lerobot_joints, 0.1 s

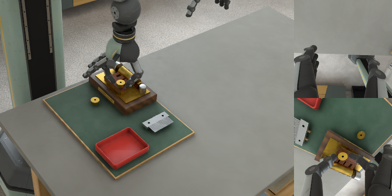R joints 108 4 -117 101 -62 13 -33, 457 23 81, -1 -1 -100, -78 -62 1, 31, tips 0 -25 145, 23 99 132, 0 23 146, -23 101 131. L joints -11 115 8 128 -71 17 -135, 375 416 178, 0 0 -100, 0 -100 0, 126, tips 0 76 145, 23 -74 147, 0 -74 147, -23 -74 147. Torso joints 686. Base. Camera 1219 -528 830, -57 50 -65, 59 80 8
{"right_j1.pos": 107.8, "right_j2.pos": 3.9, "right_j3.pos": -116.7, "right_j4.pos": 101.0, "right_j5.pos": -62.0, "right_j6.pos": 13.3, "right_j7.pos": -32.5, "right_grip.pos": 25, "right_thumb_x.pos": 0.0, "right_thumb_y.pos": -25.2, "right_thumb_z.pos": 144.7, "right_index_x.pos": 23.0, "right_index_y.pos": 99.3, "right_index_z.pos": 132.0, "right_middle_x.pos": 0.0, "right_middle_y.pos": 23.4, "right_middle_z.pos": 146.5, "right_ring_x.pos": -23.0, "right_ring_y.pos": 100.5, "right_ring_z.pos": 130.9, "left_j1.pos": -10.8, "left_j2.pos": 115.0, "left_j3.pos": 8.2, "left_j4.pos": 128.3, "left_j5.pos": -71.5, "left_j6.pos": 16.8, "left_j7.pos": -134.7, "left_grip.pos": 100, "left_thumb_x.pos": 0.0, "left_thumb_y.pos": 75.7, "left_thumb_z.pos": 144.9, "left_index_x.pos": 23.0, "left_index_y.pos": -74.1, "left_index_z.pos": 146.5, "left_middle_x.pos": 0.0, "left_middle_y.pos": -74.1, "left_middle_z.pos": 146.5, "left_ring_x.pos": -23.0, "left_ring_y.pos": -74.1, "left_ring_z.pos": 146.5, "t1.pos": 685.5, "forward.pos": 0.0, "left.pos": 0.0, "turn_left.pos": 0.0}

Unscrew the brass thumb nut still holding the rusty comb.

{"right_j1.pos": 104.4, "right_j2.pos": 4.7, "right_j3.pos": -113.6, "right_j4.pos": 97.4, "right_j5.pos": -66.3, "right_j6.pos": 15.0, "right_j7.pos": -7.5, "right_grip.pos": 25, "right_thumb_x.pos": 0.0, "right_thumb_y.pos": -24.9, "right_thumb_z.pos": 144.6, "right_index_x.pos": 23.0, "right_index_y.pos": 102.9, "right_index_z.pos": 128.7, "right_middle_x.pos": 0.0, "right_middle_y.pos": 23.5, "right_middle_z.pos": 146.4, "right_ring_x.pos": -23.0, "right_ring_y.pos": 101.6, "right_ring_z.pos": 129.9, "left_j1.pos": -10.9, "left_j2.pos": 115.0, "left_j3.pos": 8.2, "left_j4.pos": 128.3, "left_j5.pos": -71.4, "left_j6.pos": 16.8, "left_j7.pos": -134.7, "left_grip.pos": 100, "left_thumb_x.pos": 0.0, "left_thumb_y.pos": 75.8, "left_thumb_z.pos": 144.9, "left_index_x.pos": 23.0, "left_index_y.pos": -74.1, "left_index_z.pos": 146.5, "left_middle_x.pos": 0.0, "left_middle_y.pos": -74.1, "left_middle_z.pos": 146.5, "left_ring_x.pos": -23.0, "left_ring_y.pos": -74.1, "left_ring_z.pos": 146.5, "t1.pos": 686.0, "forward.pos": 0.0, "left.pos": 0.1, "turn_left.pos": 0.0}
